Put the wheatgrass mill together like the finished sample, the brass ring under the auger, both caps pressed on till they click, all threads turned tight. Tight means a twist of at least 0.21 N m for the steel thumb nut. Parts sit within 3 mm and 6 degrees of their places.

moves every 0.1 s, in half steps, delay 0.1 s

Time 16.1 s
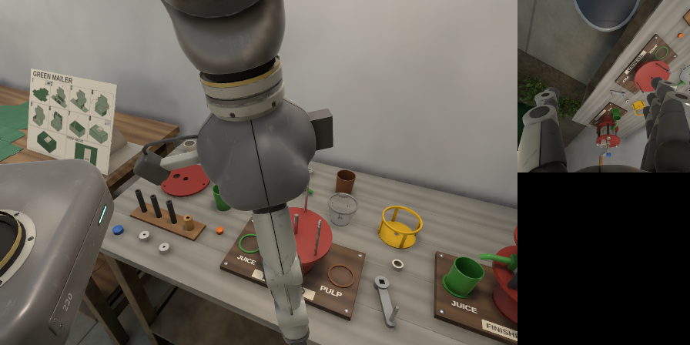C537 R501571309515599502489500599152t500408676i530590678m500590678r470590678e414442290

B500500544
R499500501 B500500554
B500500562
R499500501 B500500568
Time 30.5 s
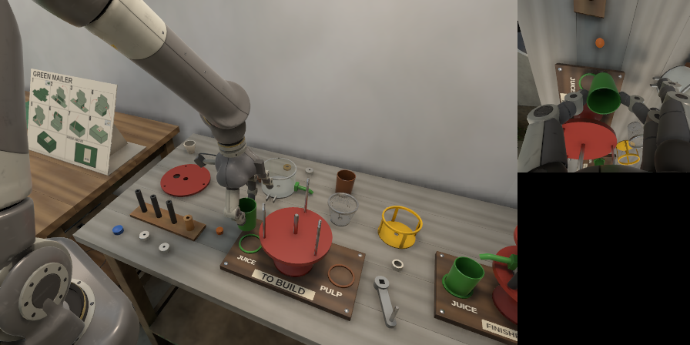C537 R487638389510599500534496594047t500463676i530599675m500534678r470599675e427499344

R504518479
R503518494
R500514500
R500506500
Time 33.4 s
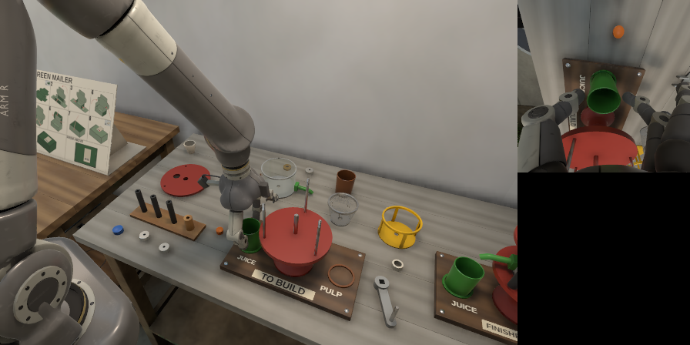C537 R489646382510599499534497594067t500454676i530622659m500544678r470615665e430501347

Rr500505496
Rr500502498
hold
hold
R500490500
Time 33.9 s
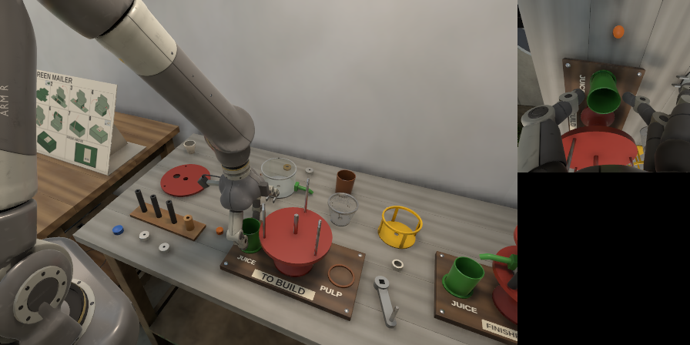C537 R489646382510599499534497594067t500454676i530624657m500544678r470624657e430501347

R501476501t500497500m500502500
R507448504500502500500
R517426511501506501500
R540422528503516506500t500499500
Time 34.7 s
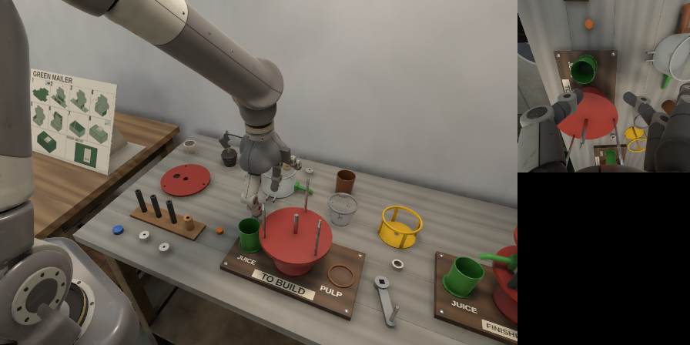C537 R502627391504600501552497586071t500452676i530624657m500546678r470625657e432501346

R609502575513542513500
R608502573514544511500
R608502573514544508500
R608502573516542507500
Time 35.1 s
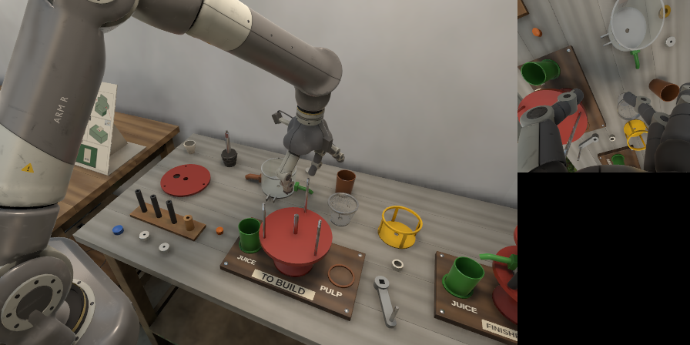C537 R525627408496600508577498564071t500452676i530624657m500546678r470625657e449515362

R608502573517542506500
R605502573517542506500
R599504570518542504500
R585514559517536503500
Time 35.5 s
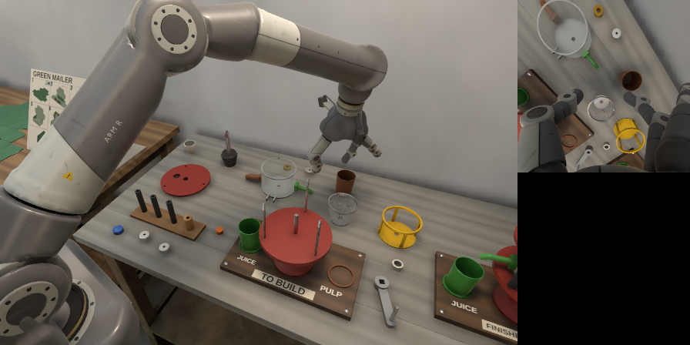C537 R549627424494598520593498537071t500452676i530624657m500546678r470625657e466533369

R564524544514526500500
R538540527510516499500
R518550513
R507542504
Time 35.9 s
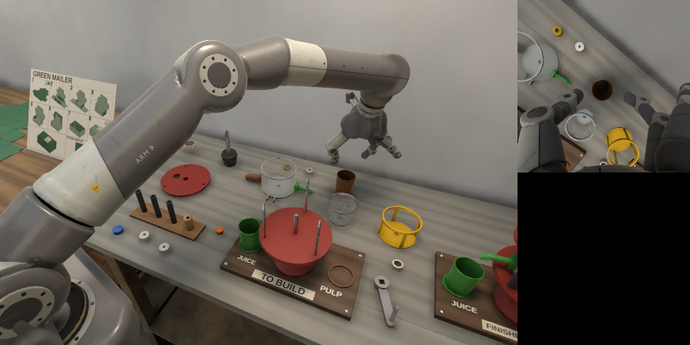C537 R563633435497596529599498517071t500452676i530624657m500546678r470625657e478550371

R503524500501502499500
R500510500
hold
hold
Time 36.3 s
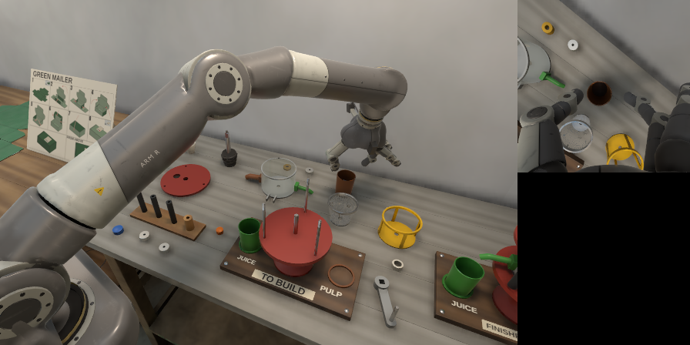C537 R563638435498595530599497516071t500452676i530624657m500546678r470625657e478551371

hold
R497506497e494500506
R494512494e493498507
R493514493
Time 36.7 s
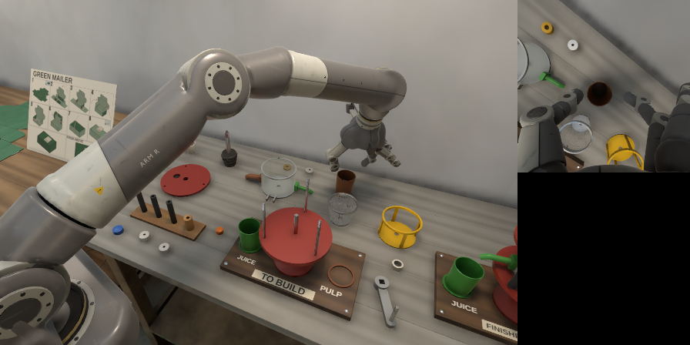C537 R563639435498595530599497516071t500452676i530624657m500546678r470625657e478551372

R494512494
R497510497
R499512499
R499520499
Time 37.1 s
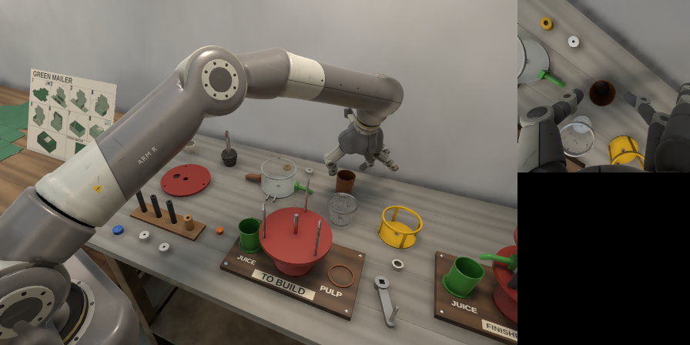C537 R562641434498595530599497516071t500452676i530624657m500546678r470625657e477550372

R500528500
R500532500
R500532500
R500524500
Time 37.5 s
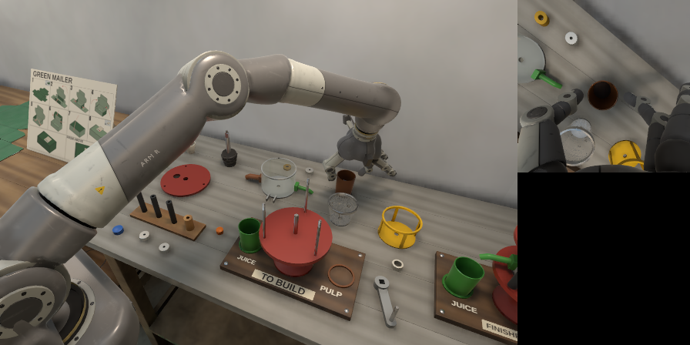C537 R562647433498596530599497516071t500452676i530624657m500546678r470625657e478552373

R500512500
R500504500
hold
Rt500504500m500496500
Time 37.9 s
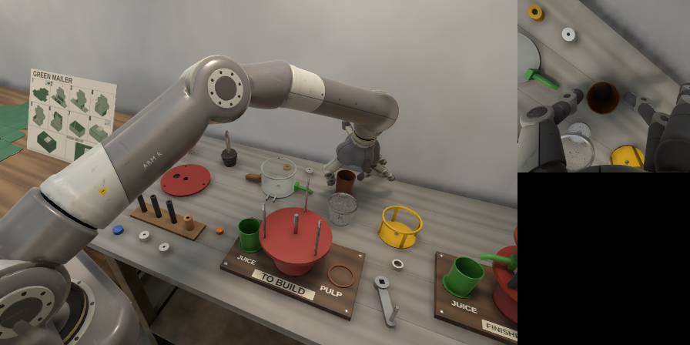C537 R562651434498595530599497516071t500452676i530624657m500546678r470625657e478554373

Rt500505500m500495500
Rt500505500m500495500
Rt500505500m500495500
Rt500505500m500495500
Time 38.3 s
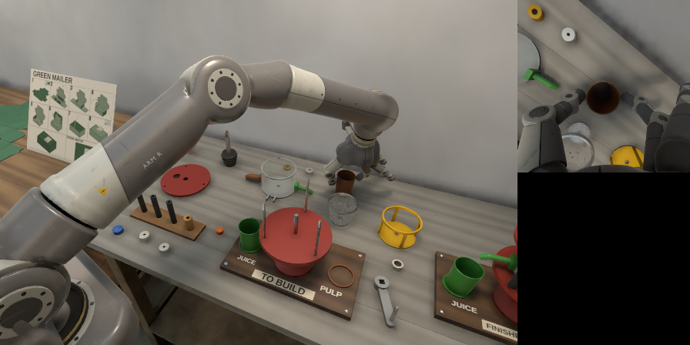C537 R562651434498595530599497516062t500456676i530624657m500541678r470625657e478554373

Rt500505500m500495500
Rt500505500m500495500
Rt500505500m500495500
Rt500505500m500495500
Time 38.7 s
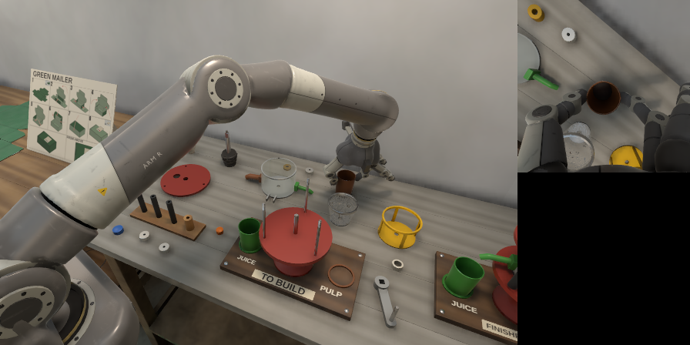C537 R562651434498595530599497516051t500461676i530624657m500535678r470625657e478554373

Rt500502499m500497499
Rt500505499i500497503m500492498r500496503
Rt500508498i500493506m500486496r500493506
Rt500510498i500493506m500485496r500492506
Ri500492506m500485497r500492506
Rt500510498i500492506r500492506
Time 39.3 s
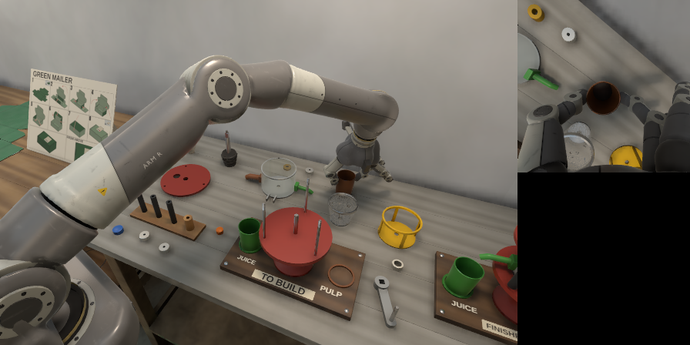C537 R562651434498595530599497516048t500462676i530619662m500534677r470618662e478554373

Ri500492506r500492505
Ri500492505r500492505
Ri500492505r500492505
R500492500r500492505
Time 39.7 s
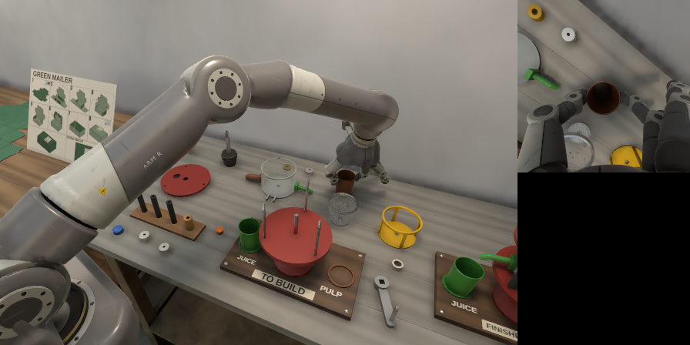C537 R562651434498595530599497516048t500463676i530610669m500533678r470608669e478554373

R500478500i500494503r500492505
R500450497500498500500i500495503r500492504
R499422490
R494402469500492500500i500496502
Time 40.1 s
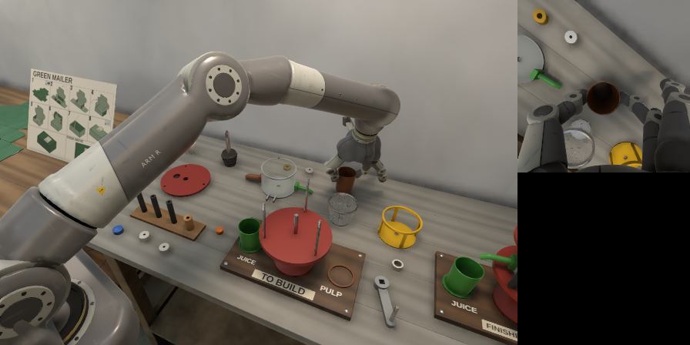C537 R562643433498595530599497516048t500463676i530601674m500533678r470598675e477549372

R487396448500486500500i500498501r500497501
R481406419499480501500
R477424398499474501500i500499500e479426451
R474452384499470501500e481434448
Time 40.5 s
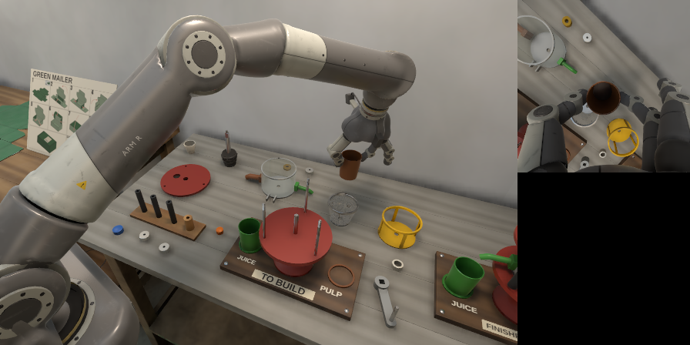C537 R559622419495595529596496528048t500463676i530599675m500533678r470594676e472532362

R473476377499468501500e487444445
R473492374499468501500i500497501e493452445
R471500376497468503500e494460446
R470502377497466503500e496466448
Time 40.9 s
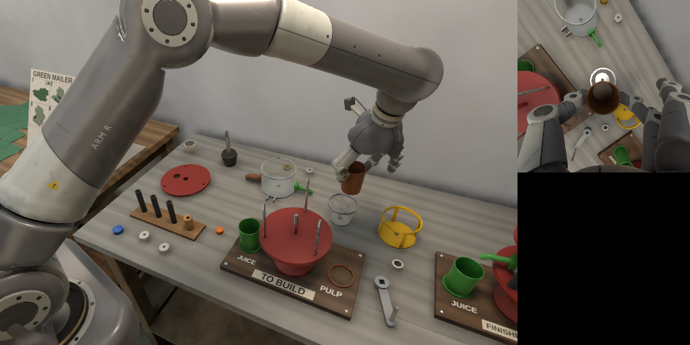C537 R554617396490595528588496547048t500463676i530597675m500533678r470594676e469522353

R470502377499468501500e497470449
R473504380499470501500e497476452
R474512390499470501500e501484459
R480532415497476503500
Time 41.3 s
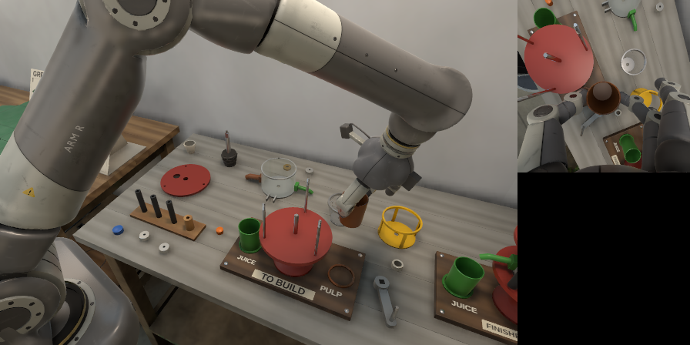C537 R547617370484596525575496566048t500463676i530595676m500533678r470594676e467515341

R487552442497484503500
R493572470
R497582489
R499578499
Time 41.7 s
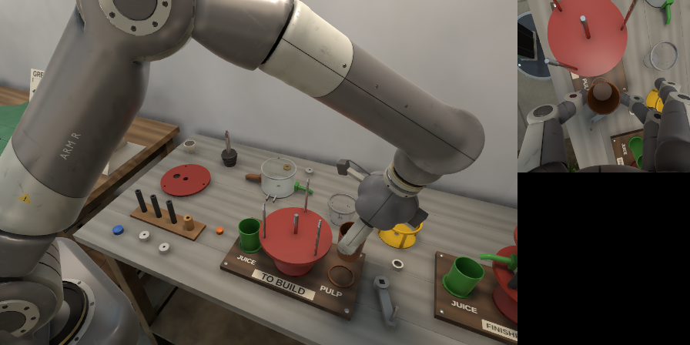C537 R544630356479595522566497575048t500463676i530595676m500533678r470594676e472517338

R500562500
R499538499
R499518499
R500506500
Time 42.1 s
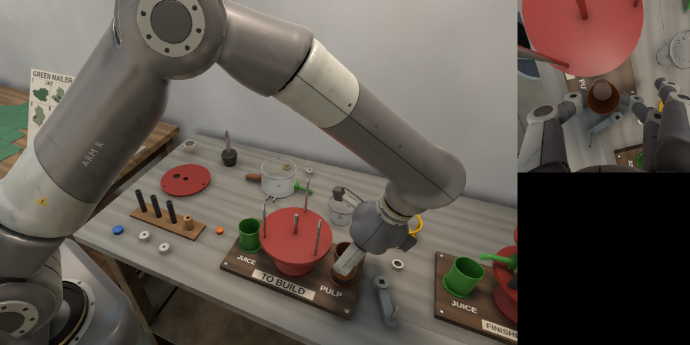C537 R544641356479595521566498575048t500463676i530595676m500533678r470594676e476521340

hold
hold
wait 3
R499502501
R496506501
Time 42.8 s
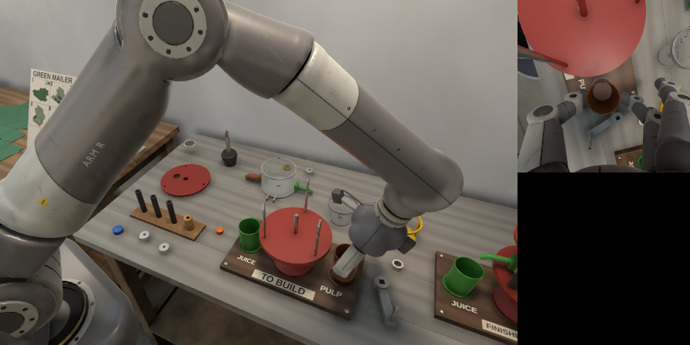C537 R544642356479596521566497575048t500463676i530595676m500533678r470594676e476521340

R496508501
R499508501
R500508500
R500508500
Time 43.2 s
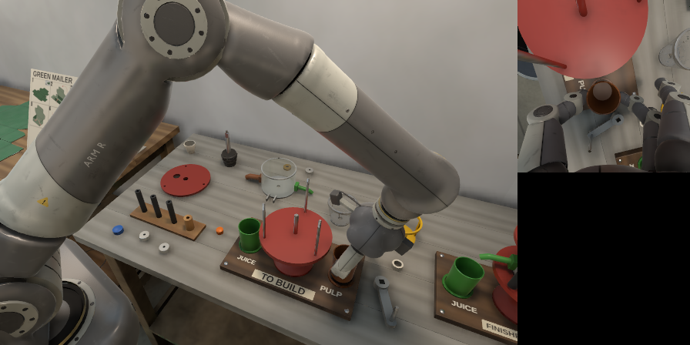C537 R543644356479596521566497575048t500463676i530595676m500533678r470594676e476521340

R499508499
R499508499
R500506500
R500506500t500508498m500489497
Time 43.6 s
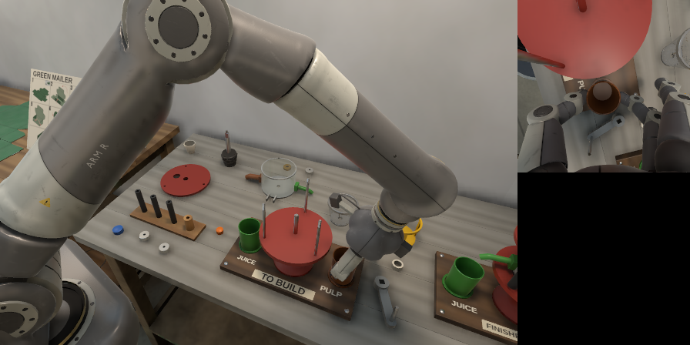C537 R543646356479596521566497575048t500463676i530595676m500533678r470594676e477522340

Rt500503499m500496499
Rt500499500m500501500
Rt500498500m500502500
Rt500496500m500503500
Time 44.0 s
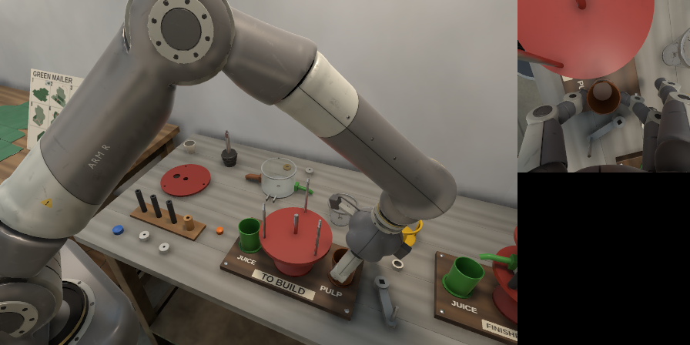C537 R543646356479596521566497575050t500462676i530595676m500535678r470594676e477522340

Rt500495500m500504500
Rt500492500i500514492m500508500r500514493
Rt500494500i500517491r500517491
Ri500517490r500517490
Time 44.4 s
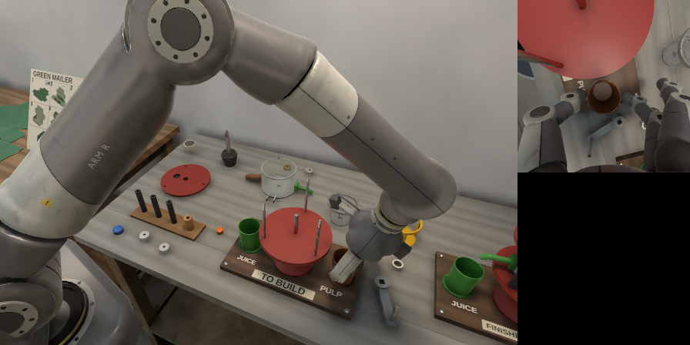C537 R543646356479596521566497575064t500455676i530606671m500542678r470605671e477522340

Ri500515490r500516489
Ri500513490r500513490
Rr500510492
Ri500505495
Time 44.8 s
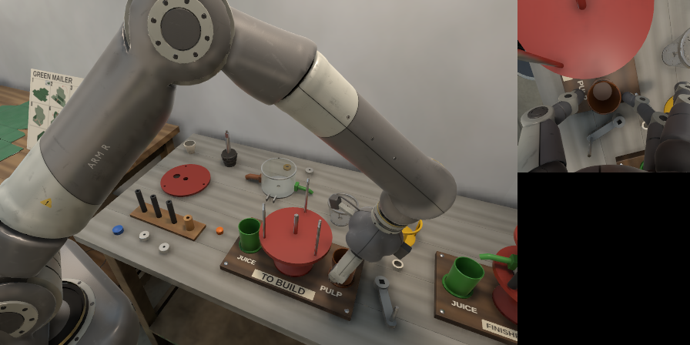C537 R543646356479596521566497575067t500454676i530621660m500544678r470620660e477522340

hold
hold
R500490500i500501499r500501499
R500476500
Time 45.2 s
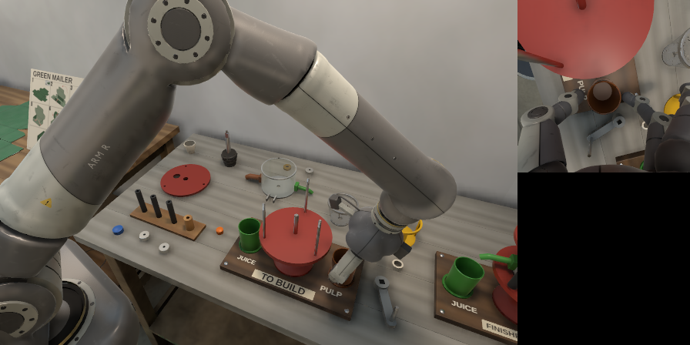C537 R543646356479596521566497575067t500454676i530624657m500544678r470624657e477522340

R499448501
R499420501
R500400500
R500394500e463466489
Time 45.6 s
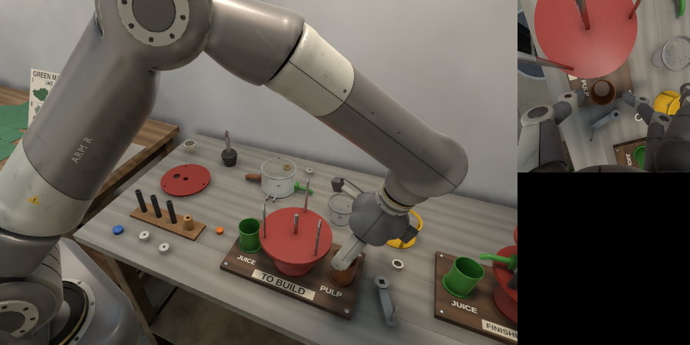C537 R543630356480596521566497575067t500453676i530624657m500544678r470624657e471516337

R501390501e466470489
R499392504t500496500m500504500e467474487
R494406514500506500500t500488500m500513500
R489424531499514499500t500480500m500521500
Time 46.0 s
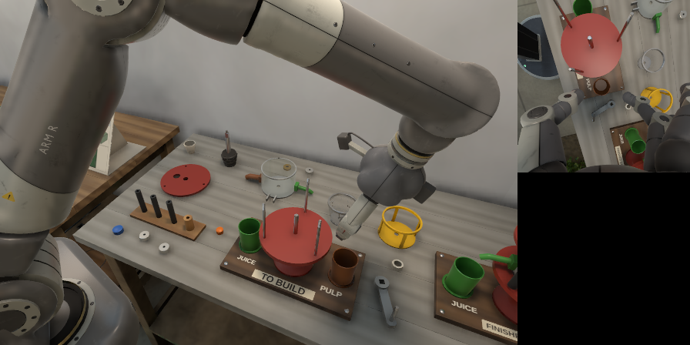C537 R543607357481596522567496574075t500450676i530624657m500548678r470624657e462509335

R478454562496526499500t500478500m500524500
R468480589493538496500
R461494610490548496500t500489500
R455498619489552494500
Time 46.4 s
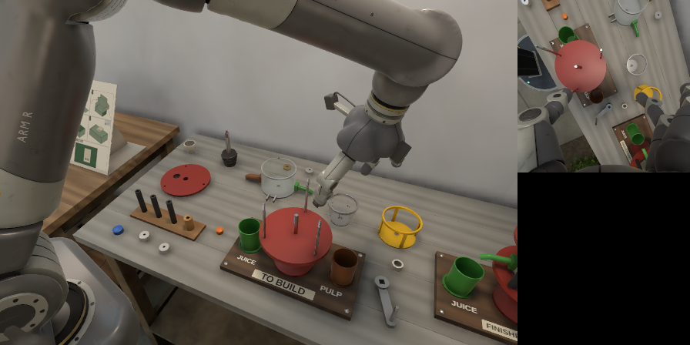C537 R538600372488597521582497557117t500430676i530624657m500571678r470624657e455506337

R454500623489554494500t500496500
R455500625489554494500
R457504623489554497500
R457512623489554500500e468526575
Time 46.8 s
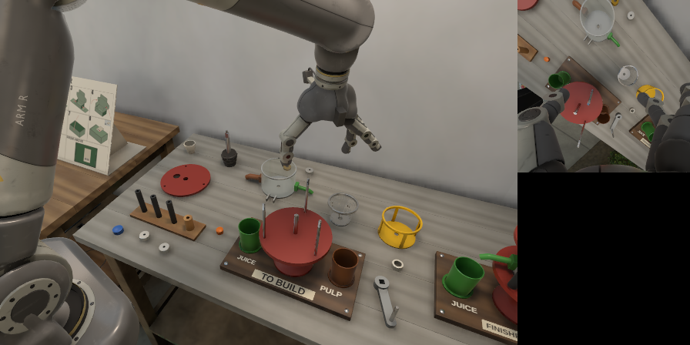C537 R528600399499599515598498520123t500426676i530624657m500572678r470624657e444504346

R458530622489554500500
R458548622489552500500
R461568613490550501500
R465580603492546503500
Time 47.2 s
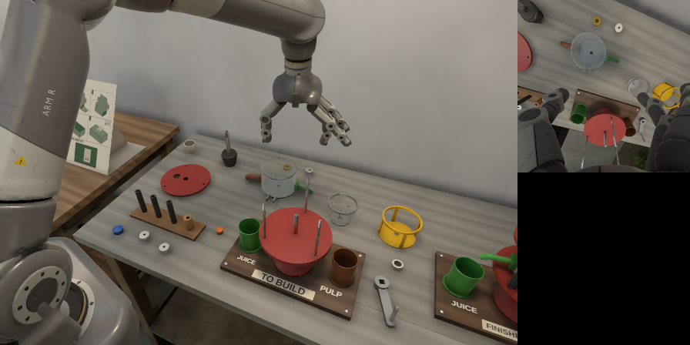C537 R519608426503600505598498479123t500426676i530624657m500572678r470624657e438513365

R472590582493538501500
R480592562496528501500
R487582535499516501500
R497566511
